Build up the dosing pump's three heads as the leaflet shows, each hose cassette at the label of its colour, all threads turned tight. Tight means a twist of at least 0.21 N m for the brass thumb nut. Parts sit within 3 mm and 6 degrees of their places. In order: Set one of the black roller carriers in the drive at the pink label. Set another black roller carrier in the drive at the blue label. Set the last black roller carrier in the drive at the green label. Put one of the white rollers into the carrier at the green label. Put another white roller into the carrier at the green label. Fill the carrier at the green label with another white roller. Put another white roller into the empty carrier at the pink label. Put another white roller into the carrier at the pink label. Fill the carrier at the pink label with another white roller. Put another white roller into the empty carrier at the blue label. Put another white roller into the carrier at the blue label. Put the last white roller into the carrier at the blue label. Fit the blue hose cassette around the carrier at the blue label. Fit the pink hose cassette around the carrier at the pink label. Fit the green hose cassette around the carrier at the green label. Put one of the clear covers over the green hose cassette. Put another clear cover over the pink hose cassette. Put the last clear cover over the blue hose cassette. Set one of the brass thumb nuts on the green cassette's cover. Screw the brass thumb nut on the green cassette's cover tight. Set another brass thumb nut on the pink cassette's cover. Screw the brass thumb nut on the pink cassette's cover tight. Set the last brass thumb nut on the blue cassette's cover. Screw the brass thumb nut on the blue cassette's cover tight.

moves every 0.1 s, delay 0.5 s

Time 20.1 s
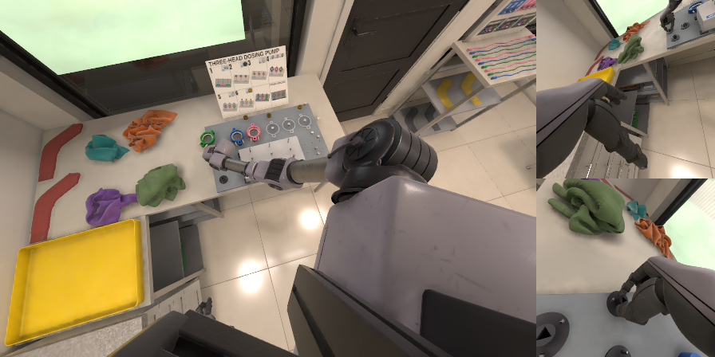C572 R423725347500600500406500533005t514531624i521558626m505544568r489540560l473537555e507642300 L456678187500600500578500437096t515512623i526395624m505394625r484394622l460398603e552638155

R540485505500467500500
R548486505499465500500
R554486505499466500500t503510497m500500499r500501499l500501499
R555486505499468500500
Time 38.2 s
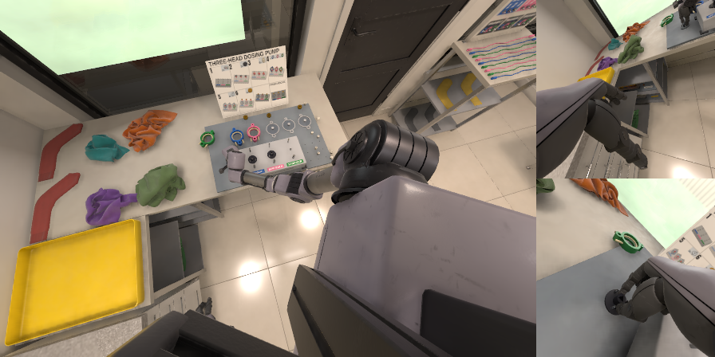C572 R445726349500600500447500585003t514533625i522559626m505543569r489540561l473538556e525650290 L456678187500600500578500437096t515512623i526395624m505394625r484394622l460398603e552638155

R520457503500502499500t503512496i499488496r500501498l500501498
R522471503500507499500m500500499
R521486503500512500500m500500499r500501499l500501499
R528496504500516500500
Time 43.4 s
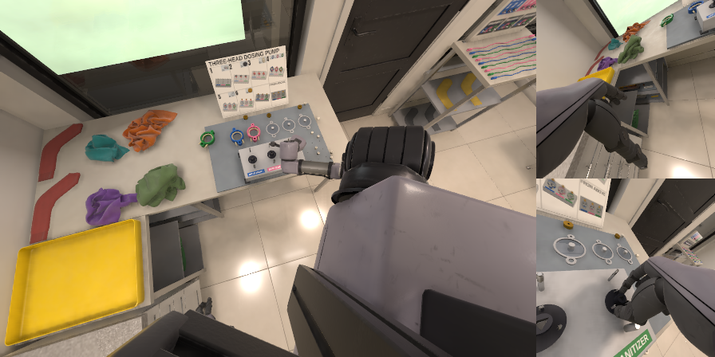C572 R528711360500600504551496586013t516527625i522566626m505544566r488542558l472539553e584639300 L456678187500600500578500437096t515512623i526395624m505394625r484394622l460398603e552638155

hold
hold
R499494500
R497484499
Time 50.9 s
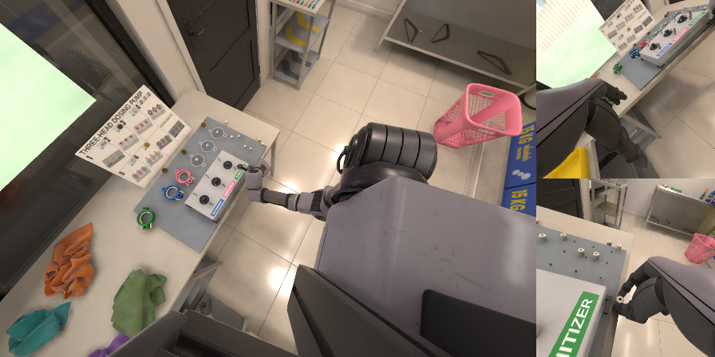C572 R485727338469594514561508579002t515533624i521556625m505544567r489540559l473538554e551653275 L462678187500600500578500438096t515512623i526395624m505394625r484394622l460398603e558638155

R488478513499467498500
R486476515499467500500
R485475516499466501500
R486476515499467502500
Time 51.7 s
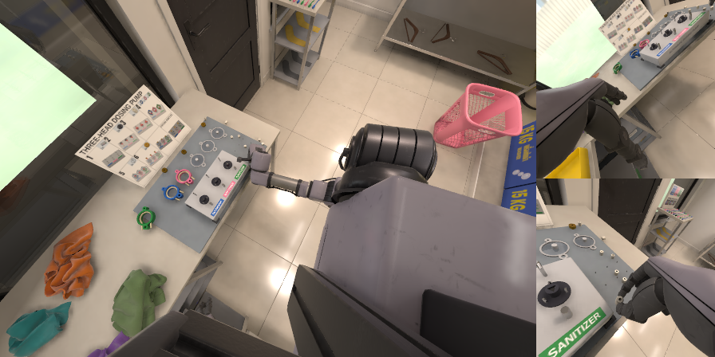C572 R477708346471596493498507600002t515533624i521556625m505544565r488542558l472540552e563651284 L462678187500600500578500438096t515512623i526395624m505394625r484394622l460398603e558638155

hold
hold
R500500500500500500500
hold
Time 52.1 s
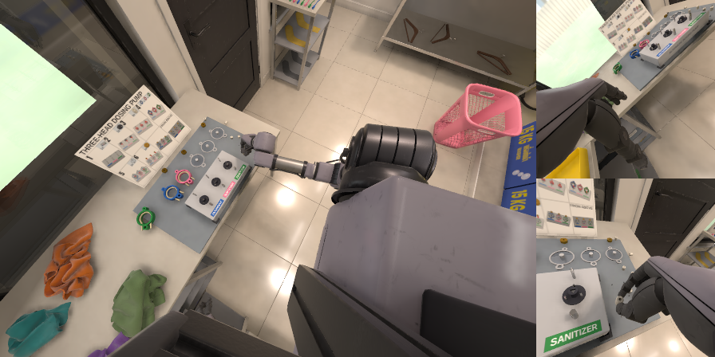C572 R472700351474594480459508591002t515533624i521556625m505544565r488542558l472540552e569648300 L462678187500600500578500438096t515512623i526395624m505394625r484394622l460398603e558638155

B497496506
B493490516
R502500501 B487483528
B482476540
B478469549
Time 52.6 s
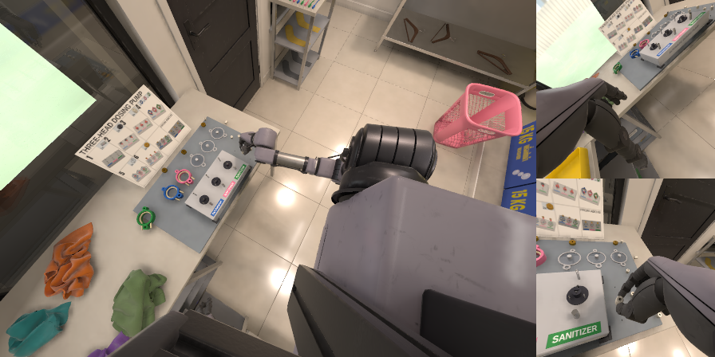C572 R472699351474594478455508589002t515533624i521556625m505544565r488542558l472540552e570646304 L462678187500600500578500438096t515512623i526395624m505394625r484394622l460398603e558638155

B474462559
B471457567
B469454573
B467450579
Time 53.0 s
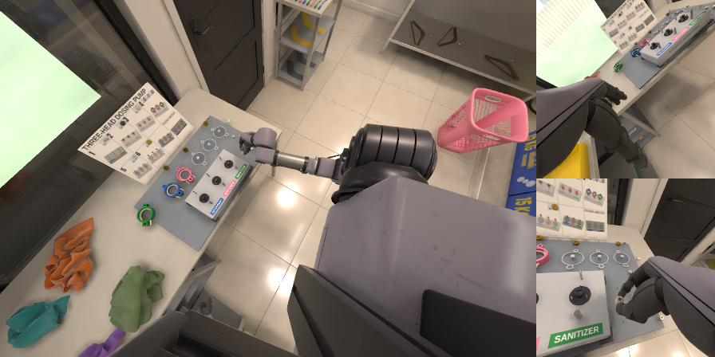C573 R470697347474594478454508589002t515533624i521556625m505544565r488542558l472540552e569645300 L461677182500600500578500438096t515512623i526395624m505394625r484394622l460398603e557636151

Rt503507498r500501500 B466448582
B466449580
B466449580
B467450579
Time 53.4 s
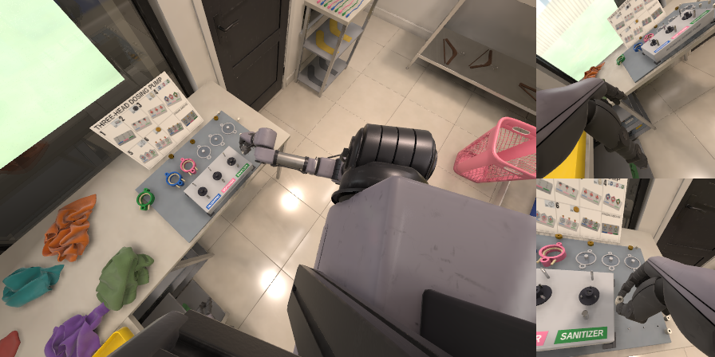C572 R471699353474594478454508588002t515533624i521556625m505544565r488542558l472540552e570647307 L464679188500600500579500439096t515512623i526395624m505394625r484394622l460398603e560638157

B469454573
B471457569
B474462561
B478468552
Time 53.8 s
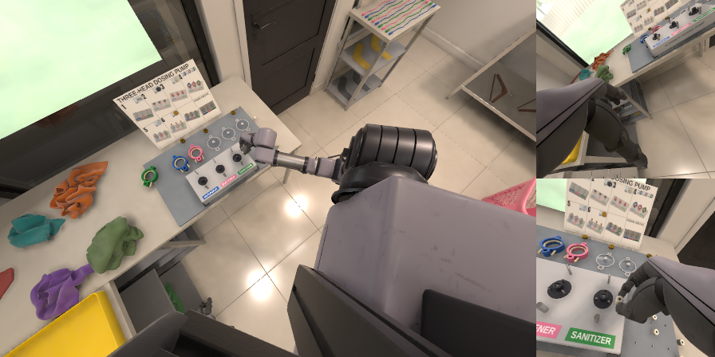C572 R469698352474594478453508588002t516533624i521556625m505544565r488542558l472540552e568646307 L463678188500600500579500439096t515512623i526395624m505394625r484394622l460398603e560637158

Rt500506498 B481473543
B486480532
B491488520
B496495508
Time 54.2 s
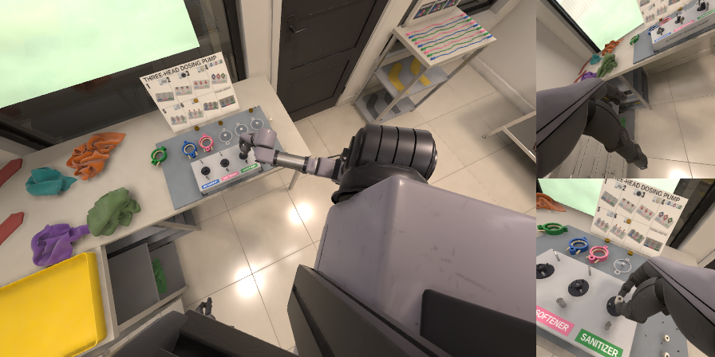C571 R470700355474594478454508588002t516533624i521556625m505544565r488543558l472540552e568647308 L462679190500600500579500438096t515512623i526395624m505394625r484394622l460398603e558638159

hold
hold
hold
hold
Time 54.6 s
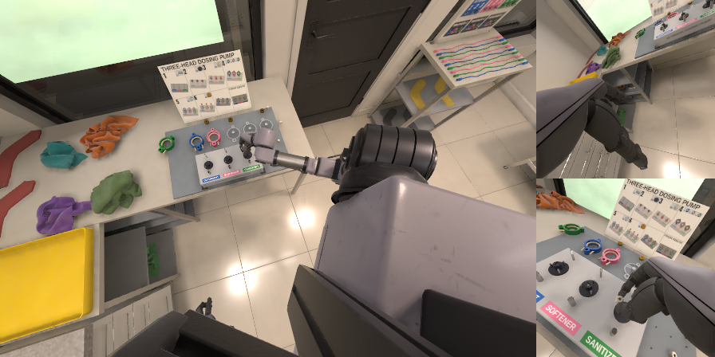C572 R467698351474594478455508589002t515533624i521556625m505544565r488543558l472540552e565646303 L457678186500600500578500438096t515512623i526395624m505394625r484394622l460398603e553637154

hold
R502508501
R504516501501501500500
R505521501
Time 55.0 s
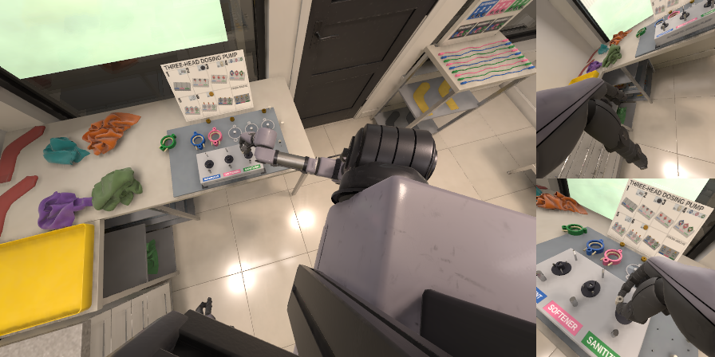C571 R468699353473594478456508589002t515533624i521556625m505544565r488543558l472540552e566647305 L457678189500600500577500437096t515512623i526395624m505394625r484394622l460398603e552638156

R504520501501501501500
R502517501
R502514500t502505499i500495498
R500510500t501502500i500498500
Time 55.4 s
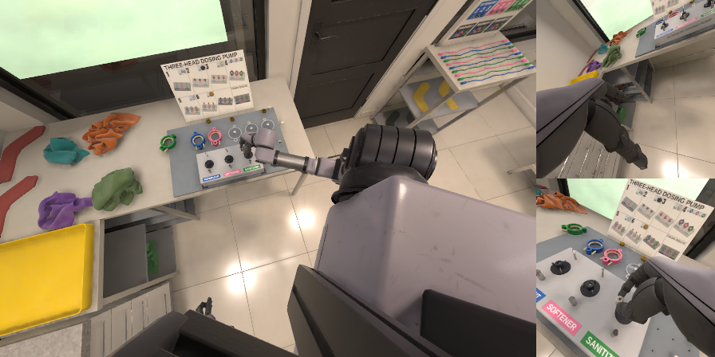C571 R469701353473594479456508589002t515533624i521556625m505544565r488543558l472540552e566647305 L457678189500600500577500437096t515512623i526395624m505394625r484394622l460398603e552638156

R500507500t500499500i500501500
R500504500
Rt500499500i500501500
Rt500499500i500501500
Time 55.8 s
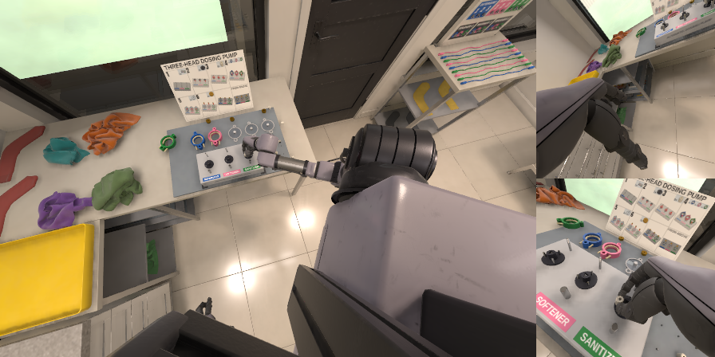C571 R470709354472594480457506590002t515533624i521556625m505544565r488543558l472540552e566648302 L457678189500600500577500437096t515512623i526395624m505394625r484394622l460398603e552638156

Rt500497500i500503500
Rt500496500i500504500
Rt500497500i501505500m500499504r500499503l500499503
Rt500499500m500500506r500498506l500499504
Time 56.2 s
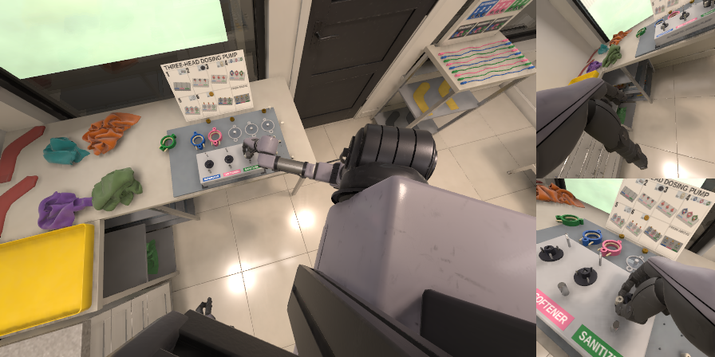C571 R471712354472594480457506590004t515532624i521558626m505544565r488543558l472540552e565648301 L457678189500600500577500437096t515512623i526395624m505394625r484394622l460398603e552638156

Rm500500506r500498506l500499505
Ri500501500m500500505r500499505l500499504
Rl500499503
Rm500500502
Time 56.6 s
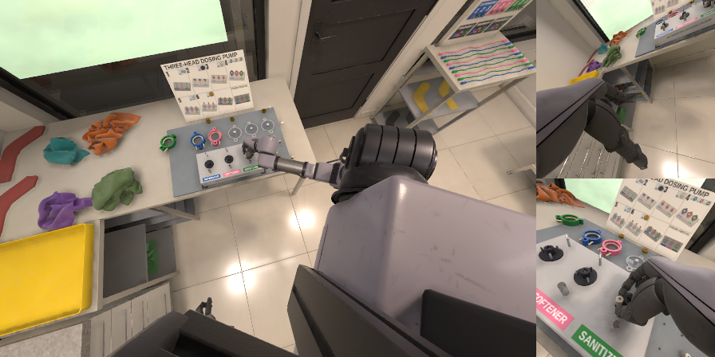C571 R470712354472594480457506590009t515529624i522561626m505544565r488543558l472539552e565648301 L457678189500600500577500437096t515512623i526395624m505394625r484394622l460398603e552638156

R500500499
hold
hold
hold
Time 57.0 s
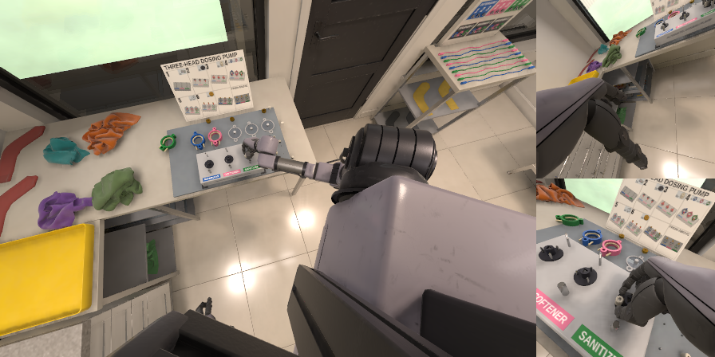C571 R470712354472594480457506590011t515528624i522564626m505543573r489540565l473538558e565648301 L457678189500600500577500437096t515512623i526395624m505394625r484394622l460398603e552638156

R506489502
R514480504t500499500i500502500
R530482504501500498500
R544492500503500496500
R551502496505500494500
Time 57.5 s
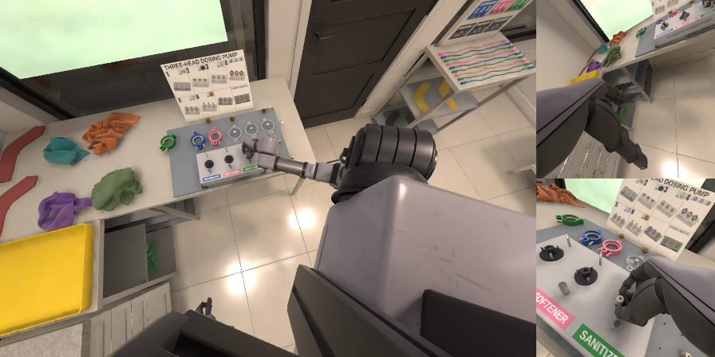C571 R470712353472594480457506590011t515528624i522564626m505543574r489540566l473537559e565648301 L457678189500600500577500437096t515512623i526395624m505394625r484394622l460398603e552638156

R552509494506500491500
R553514494506500491500
R551516493506500492500
R551518493506500491500
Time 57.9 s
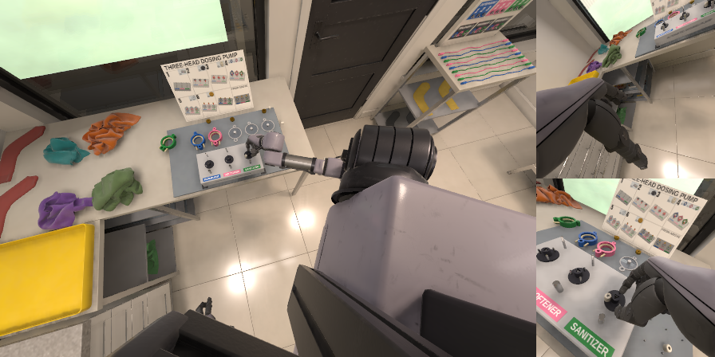C571 R479705355474595481457506590012t515527624i522566626m505543574r489540566l473537559e573645304 L457678189500600500577500437096t515512623i526395624m505394625r484394622l460398603e552638156

R551519493507500490500
R550520493506500491500
R546520493505500493500
R535519496
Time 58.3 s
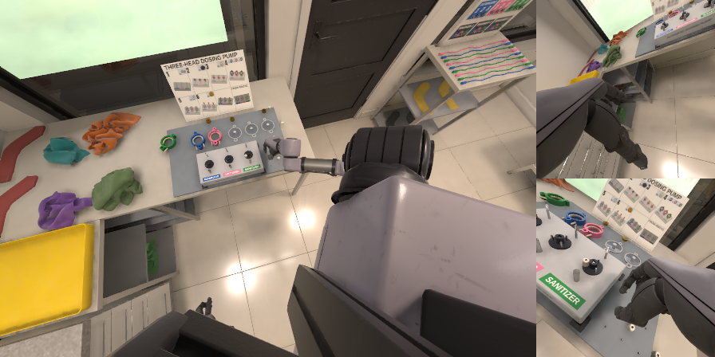C571 R502709353485598489458503591013t515527624i522566626m505543574r489540566l473537559e589637304 L457678189500600500577500437096t515512623i526395624m505394625r484394622l460398603e552638156

R522517497
R510510499
hold
hold
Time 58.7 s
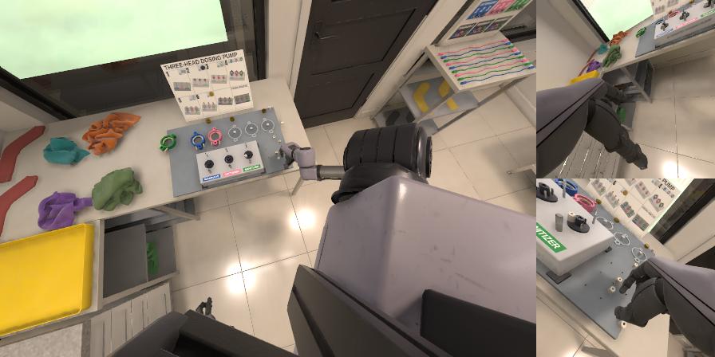C571 R523717350498600498458501591013t515527624i522566626m505543574r489540566l473537559e599631299 L457678189500600500577500437096t515512623i526395624m505394625r484394622l460398603e552638156

hold
hold
R499505501
R498510502t500501500i500498500
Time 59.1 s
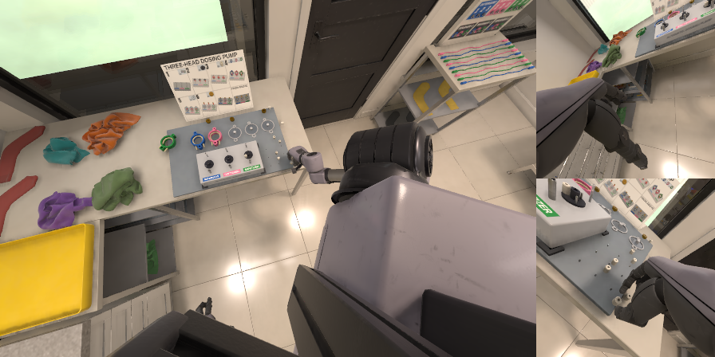C571 R531723349500600500458500591013t515527624i522566626m505543574r489540566l473537559e602629296 L457678189500600500577500437096t515512623i526395624m505394625r484394622l460398603e552638156

R498510501t500505500i499495500
R500507501
R501504501t500504500i499495500
Rt500504500i500495500
Ri500495500
Rt500504500i499494500
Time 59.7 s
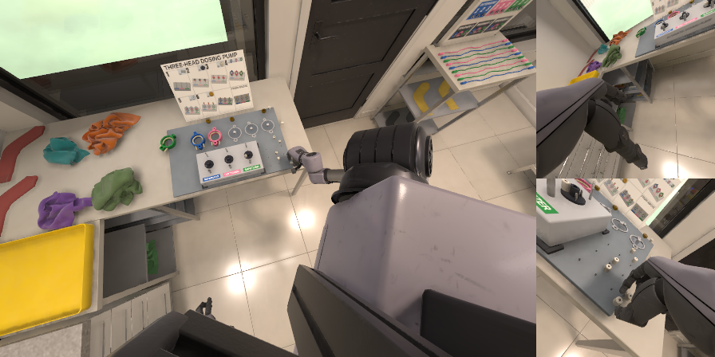C571 R531725349500600500458500591012t515527624i522566626m505543574r489540566l473537559e601630296 L457678189500600500577500437096t515512623i526395624m505394625r484394622l460398603e552638156

Rt501502499i500496498
Rt501507498i499493497m500500497r500500498l500501498
Rr500500497l500500497
Rt501508498i499493498m500500497r500500497
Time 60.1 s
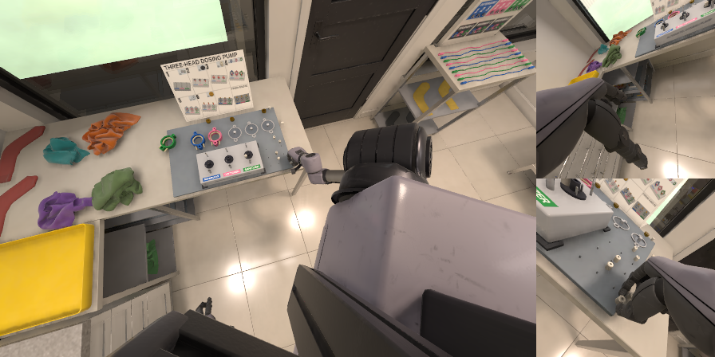C571 R531727350500600500458500591004t515533624i522560626m505543574r489540566l473537559e600631296 L457678189500600500577500437096t515512623i526395624m505394625r484394622l460398603e552638156

Rm500500497r500500497l500500498
Rm500500497r500500497l500500498
R499498500t502507498m500500497r500500497l500500498
R496490500
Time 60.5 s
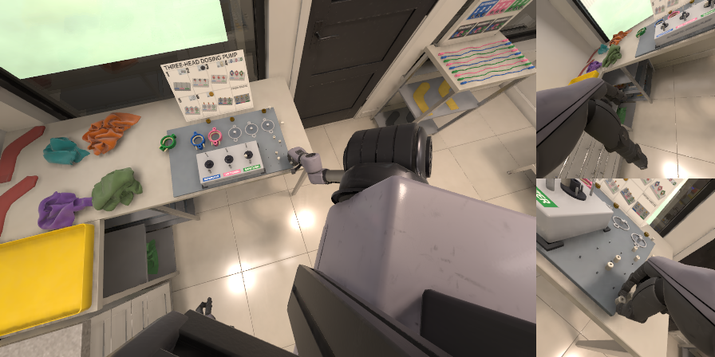C571 R531727349500600500458500591002t515533624i521557625m505543573r489540565l473538559e600631296 L457678189500600500577500437096t515512623i526395624m505394625r484394622l460398603e552638156

R490481501500499499500t503507498m500500497r500501498l500501498
R478478504500494499500
R466480506500488500500
R460483507500478500500
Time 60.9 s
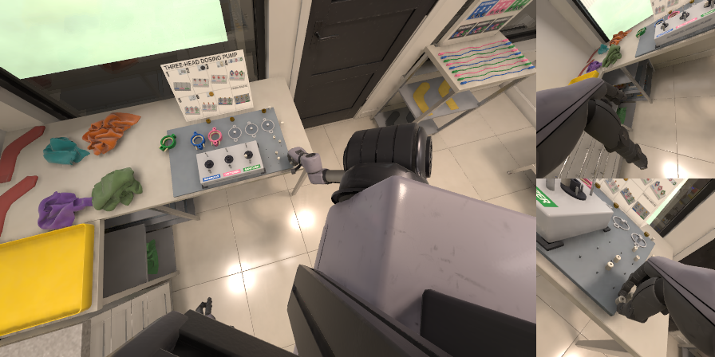C571 R531727349500600500458500591001t514534624i521557626m505544569r489540561l473538555e600631296 L457678189500600500577500437096t515512623i526395624m505394625r484394622l460398603e552638156

R460486507500470500500
R456486508500466500500
R450486509500466500500
R448486509500466500500m500501499r500501499l500501499
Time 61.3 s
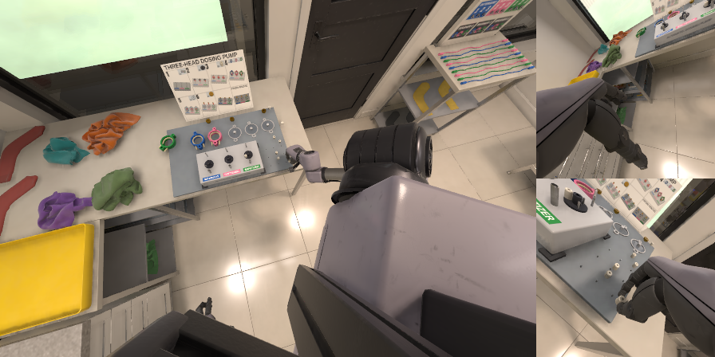C571 R527721350500600500455500589001t514534624i521557626m505544565r488541558l473538553e600630298 L457678189500600500577500437096t515512623i526395624m505394625r484394622l460398603e552638156

R448487509500466500500
R453488508500466500500
R456489507500466500500
R461490506500471501500
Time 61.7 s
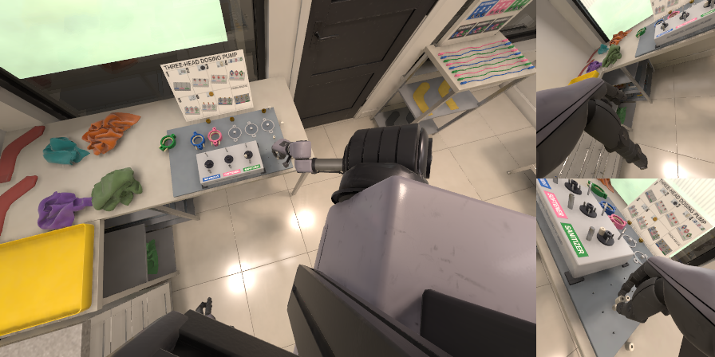C571 R509714353501600500425501566001t515534624i521557626m505544565r488541558l473539553e595632306 L457678189500600500577500437096t515512623i526395624m505394625r484394622l460398603e552638156

R467493505499480501500
R474497503499489500500
R480500503
R490501501
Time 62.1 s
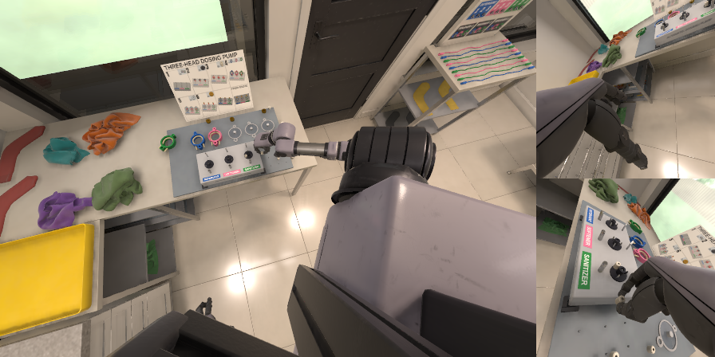C571 R488709357501600500403501523002t515534624i521557626m505544564r488542557l472539552e581635319 L457678189500600500577500437096t515512623i526395624m505394625r484394622l460398603e553638156

R497501500
hold
hold
hold
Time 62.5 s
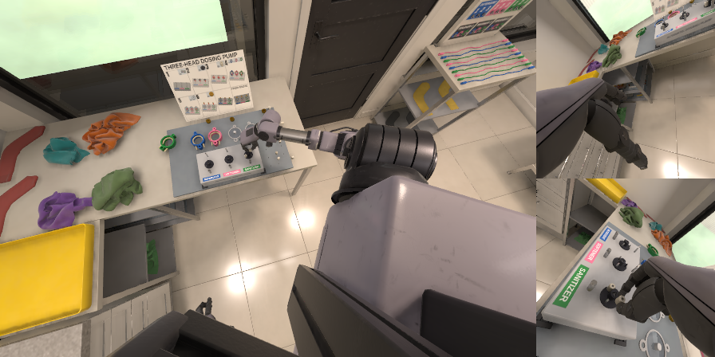C571 R474706359500600500400500492002t515534624i521557626m505544564r488542557l472540552e566637325 L457678189500600500577500437096t515512623i526395624m505394625r484394622l460398603e553638156

R500501501500500501500
R501503502499500502500
R501503502499500503500
R501504501499500503500
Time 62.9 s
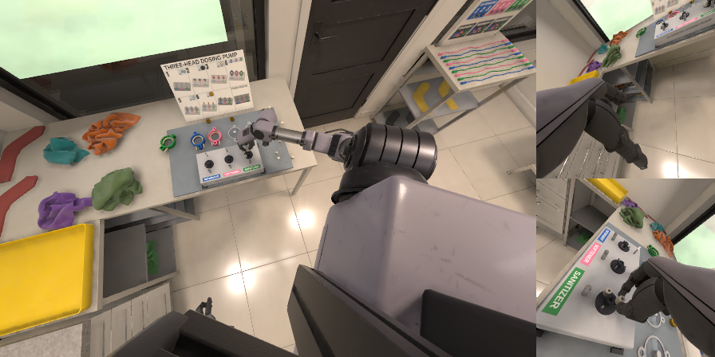C571 R471706359500600500400500492002t515534624i521557626m505544564r488542557l472540552e563639324 L457678189500600500577500437096t515512623i526395624m505394625r484394622l460398603e552638156

R500507500
R500510500t501505499i499494498
R500510500t501502499i500498499
R500508500t500499500i500501500
hold
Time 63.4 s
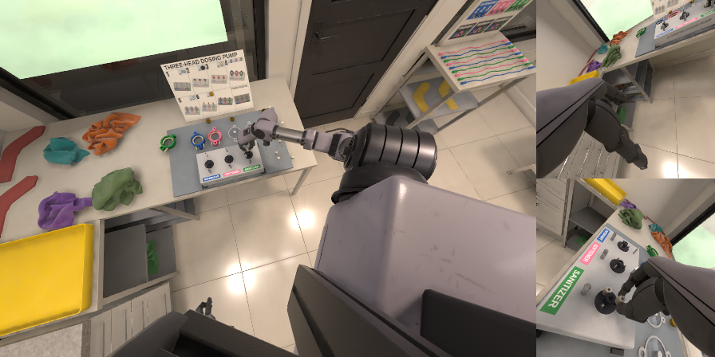C571 R471707360497600499400497492002t515534624i521557626m505544564r488542557l472540552e563638325 L457678189500600500577500437096t515512623i526395624m505394625r484394622l460398603e552638156

Rt500499500i500501500
Ri500501500
Rt500497500i500503500
Rt501495500i501506500m500499503r500499503l500499502
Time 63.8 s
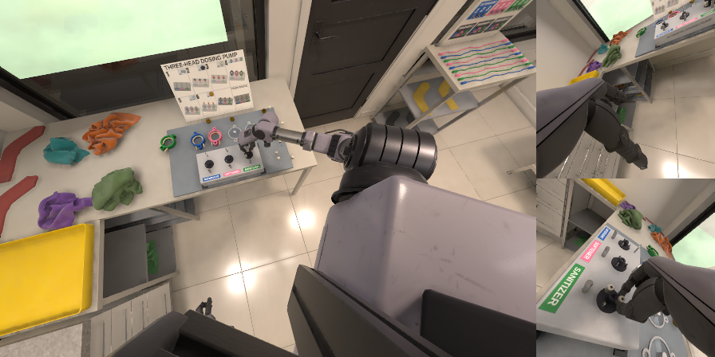C571 R471711360496600498400496492002t514534624i521557626m505544564r488542557l472540552e562639324 L457678189500600500577500437096t515512623i526395624m505394625r484394622l460398603e552638156

Rm500500506r500499505l500499504
Ri500503500m500500506r500498506l500498505
Rt500500501m500500506r500499505l500499505
R500498500t500501500
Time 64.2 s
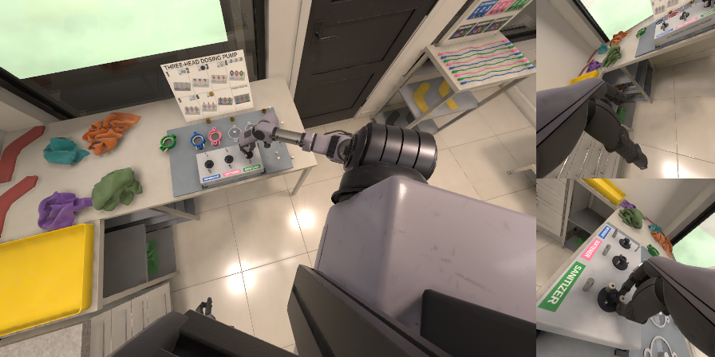C571 R471712360496600498400496492004t514532624i521559626m505544564r488542557l472540552e562640323 L457678189500600500577500437096t515512623i526395624m505394625r484394622l460398603e552638156

R502490500t500501500m500500503r500500502l500500502
R506482501500499501500t500499500i500501500
R514485501500496500500m500500501
R522494500500491500500
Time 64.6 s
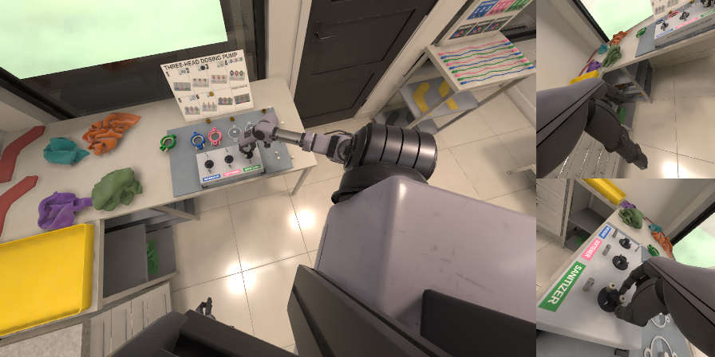C571 R471712360496600498400496492012t515528624i522565626m505544569r489541562l473538556e562640323 L457678189500600500577500437096t515512623i526395624m505394625r484394622l460398603e552638156

R527502498501480500500
R531506499501470500500
R538510500501464499500
R546513499501462499500
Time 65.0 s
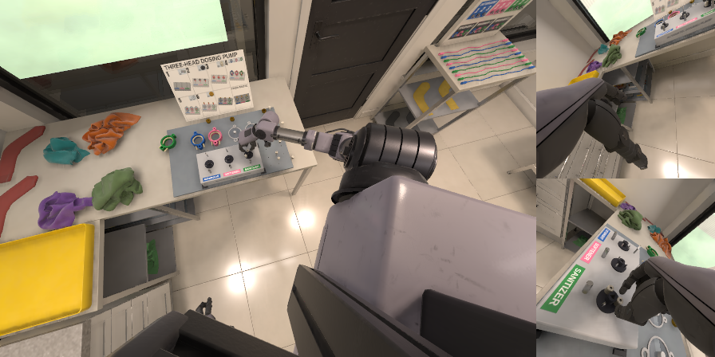C571 R472708360495600499400495491011t515528624i522565626m505544574r489540565l473538559e565638325 L457678189500600500577500437096t515512623i526395624m505394625r484394622l460398603e552638156

R550514498501462500500
R551515498501462499500
R551516499501462499500
R552516499500462498500
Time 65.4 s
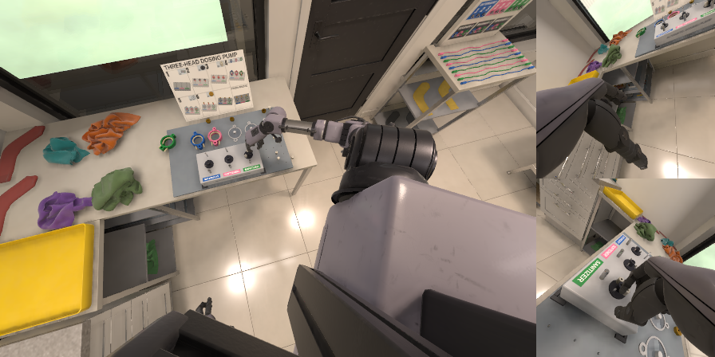C571 R482707360496600499406496466012t515527625i522566626m505544574r489540566l473538559e571630333 L457678189500600500577500437096t515512623i526395624m505394625r484394622l460398603e552638156

R549515499500462498500
R542514498500463498500
R532511498500468499500
R524509499500476499500
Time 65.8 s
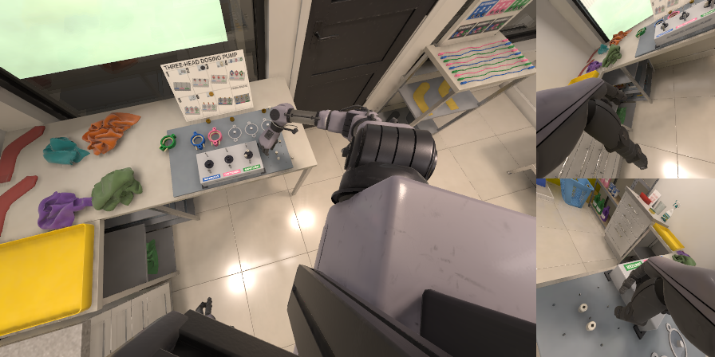C571 R502713359497600500437498422012t515527625i522566626m505544574r489540566l473538559e572626337 L457678189500600500577500437096t515512623i526395624m505394625r484394622l460398603e552638156

R521510500501487498500
R517511500501495499500
R511508499
hold
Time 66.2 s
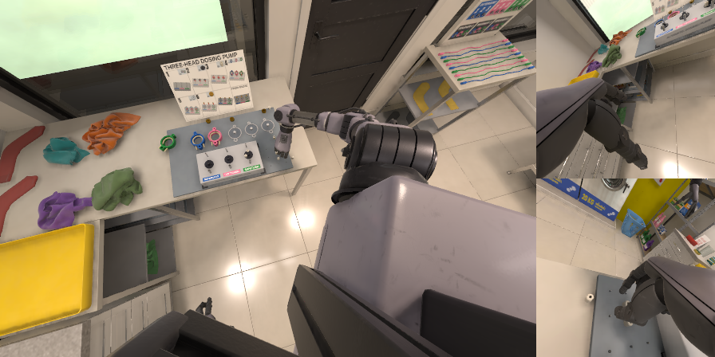C571 R522719359498600500486500401012t515527625i522566626m505544574r489540566l473538559e570628336 L457678189500600500577500437096t515512623i526395624m505394625r484394622l460398603e552638156

hold
hold
hold
R499507500
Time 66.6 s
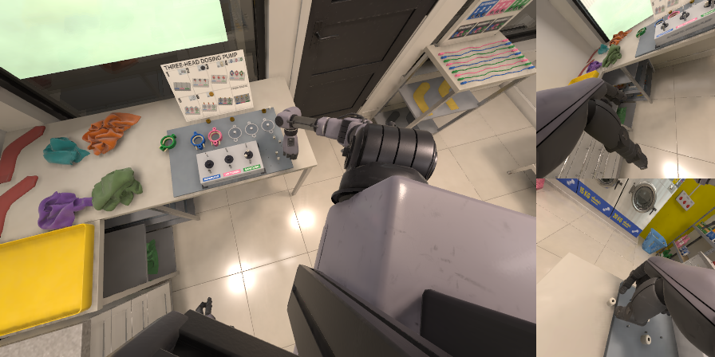C571 R531723358499600500509500400012t515527625i522566626m505544574r489540566l473538559e570630333 L457678189500600500577500437096t515512623i526395624m505394625r484394622l460398603e552638156

R499513499t500503500i500497500
R499515499t500506500i500494500
R499511500i500494500
R500506500500500499500t500505500i499493500
R500502500t500505500i500494500
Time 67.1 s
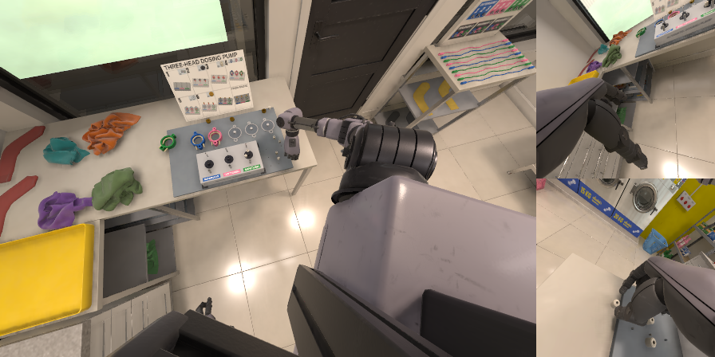C571 R532724358499600500509500400012t515527625i522566626m505544574r489540566l473538559e570630333 L457678189500600500577500437096t515512623i526395624m505394625r484394622l460398603e552638156

Rt500503500i500495500
Rt501505498i500494497m500500499
Rt501508497i499491496m500500497r500500497l500500498
Ri499493496
